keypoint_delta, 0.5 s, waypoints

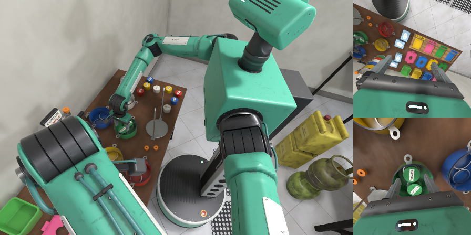R -203 907 621, -1 100 0, -92 -1 39, 64. L -117 434 109, -1 100 -1, -6 -1 -100, 110. Base. Camera 1747, 11 78 62, 99 -13 0

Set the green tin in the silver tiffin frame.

R459478546500500501500500501 L500500500500500500500500500 B500500500
